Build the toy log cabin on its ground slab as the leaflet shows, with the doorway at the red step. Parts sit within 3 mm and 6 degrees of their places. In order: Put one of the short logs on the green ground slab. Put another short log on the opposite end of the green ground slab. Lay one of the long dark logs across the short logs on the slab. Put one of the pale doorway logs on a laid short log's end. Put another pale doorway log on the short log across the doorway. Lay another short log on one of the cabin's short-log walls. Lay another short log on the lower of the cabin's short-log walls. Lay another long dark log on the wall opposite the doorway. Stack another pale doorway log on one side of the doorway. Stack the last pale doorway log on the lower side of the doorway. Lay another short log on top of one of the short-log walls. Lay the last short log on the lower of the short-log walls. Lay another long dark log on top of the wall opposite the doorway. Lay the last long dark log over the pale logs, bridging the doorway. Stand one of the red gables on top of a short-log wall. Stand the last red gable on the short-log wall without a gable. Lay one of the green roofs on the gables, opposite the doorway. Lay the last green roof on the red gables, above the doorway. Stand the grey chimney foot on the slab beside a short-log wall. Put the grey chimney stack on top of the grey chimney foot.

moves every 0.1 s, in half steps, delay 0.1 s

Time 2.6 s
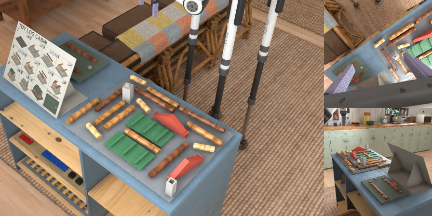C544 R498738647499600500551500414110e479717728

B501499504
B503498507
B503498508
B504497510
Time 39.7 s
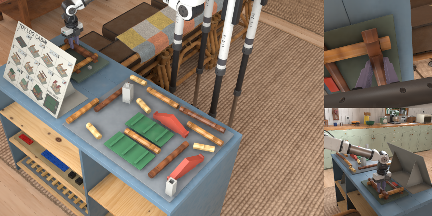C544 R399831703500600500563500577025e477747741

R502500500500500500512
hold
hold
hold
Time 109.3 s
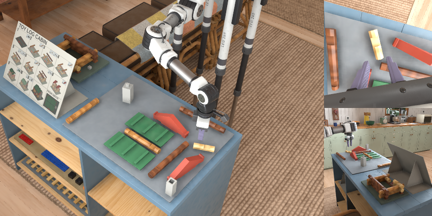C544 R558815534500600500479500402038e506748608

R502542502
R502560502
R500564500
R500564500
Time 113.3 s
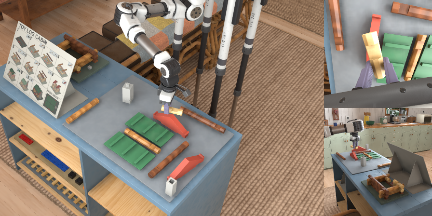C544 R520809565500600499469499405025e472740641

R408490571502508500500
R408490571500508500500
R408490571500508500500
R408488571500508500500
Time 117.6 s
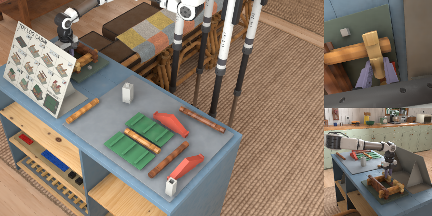C544 R399825664500600500437500423025e466753723

R502500502500500500513
hold
R500500500
hold
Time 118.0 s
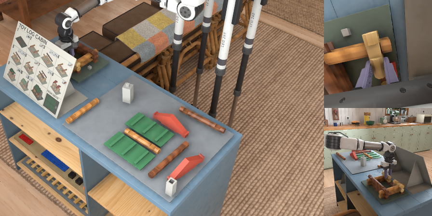C544 R399825664500600500437500423025e466752723

hold
hold
R500496500
R500478500
R502458498498502500500
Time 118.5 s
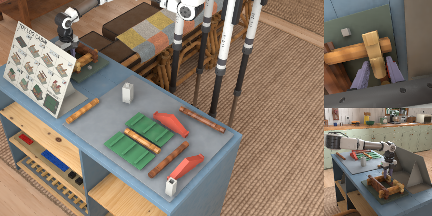C544 R399824664500600500437500423038e466752723

R510446490498508500500
R520448477497516495500
R544466457494532491500
R570486437488548488500
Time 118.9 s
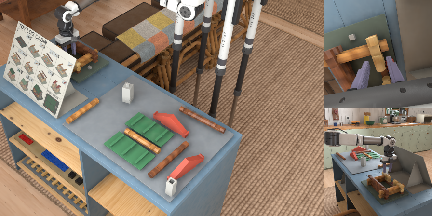C544 R404814659503600497428500431038e467747724

R586496428486556489500e508512522
R592500427484558489500e512510526
R594508427481560491500e512512526
R592518427481560491500
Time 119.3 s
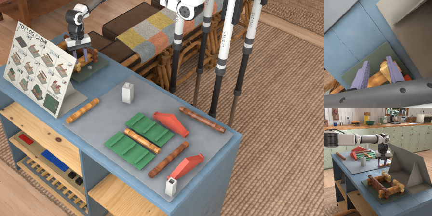C544 R419814646505599485408499461038e468748727

R585520420481562493500
R576522414480562497500
R561520405480564499500
R544520398480564500500
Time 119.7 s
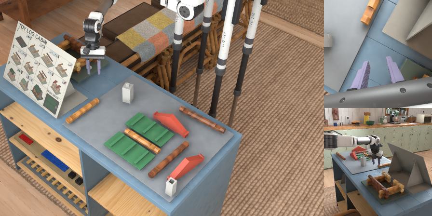C544 R436818629498596470400499503038e469750730

R519520392479562502500e474516443
R497520388481558505500e469522423
R475518388484552507500
R459514395486546508500
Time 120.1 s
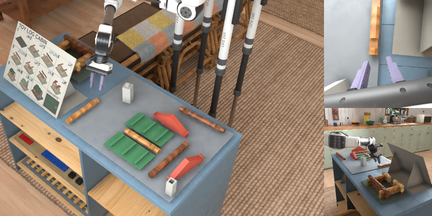C544 R438822606481590461410500544038e464753719

R460514418491536506500
R467516445493524505500
R479510472497512504500
hold
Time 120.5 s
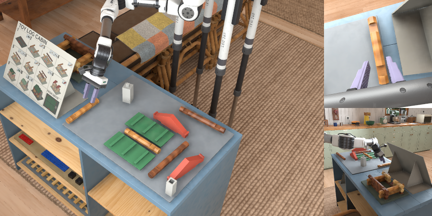C544 R431825591469587461422500563038e460757703

hold
hold
hold
R500526500
R500550500
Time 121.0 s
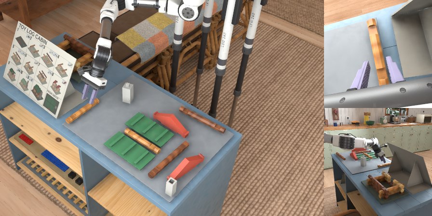C544 R431825590468587461422500563038e459757701

R500554498500498500500
R500538500
R500520500
hold
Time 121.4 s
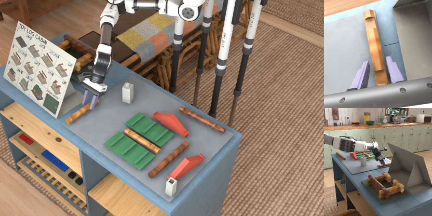C544 R431834590469587461422500562038e460763700

hold
R500500500500500500462
hold
hold
hold
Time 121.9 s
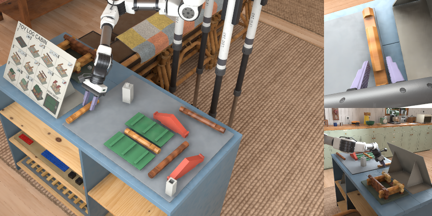C544 R431835590469587461422500562035e460763700

hold
hold
R500498500
R500488500
R500474500
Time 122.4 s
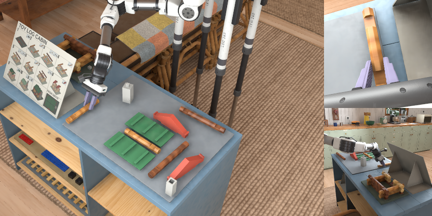C544 R431835590469587461422500562025e460763700

R500458500
R500450500
R500458502
R500470500
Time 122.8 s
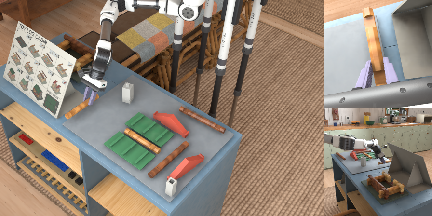C544 R431827590469587461422500562025e460759701

hold
R500496500
hold
hold
R516492515
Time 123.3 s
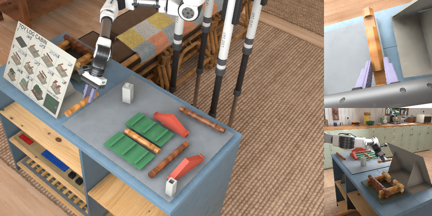C544 R431824590469587461422500562025e460757701

R535486533
R555476554
R566470573
R568472587
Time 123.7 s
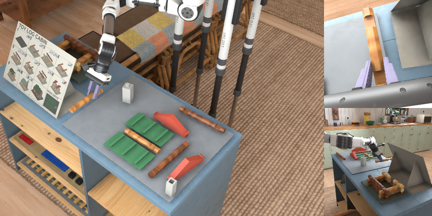C544 R437822596469587461422500563025e461755708

R562480598
R544486605500500500500
R527488612e558478612
R504490614e568474609
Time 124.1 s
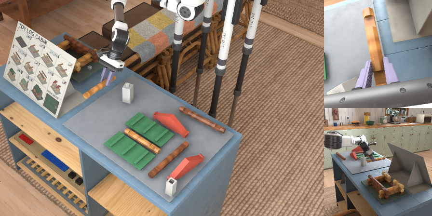C544 R450817616468586461422499563025e468751728

R482488615e577474607
R461488609e579476595
R447488604498502500500e576476576
R436490598e568482563
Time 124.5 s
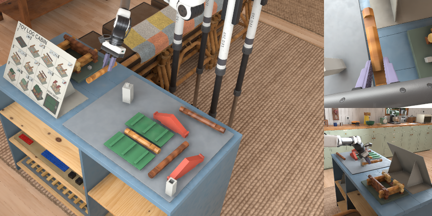C544 R448815639468587461422500563025e483746749

R428488595e558490549
R423488592
R423490590
R427496583
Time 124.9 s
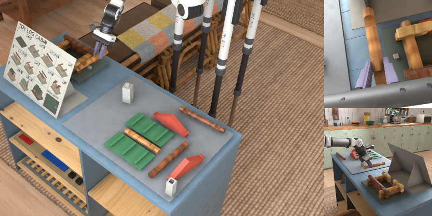C544 R434813659469587461423500563025e496744759

R434504576
R454518553
R474526530
R490522512
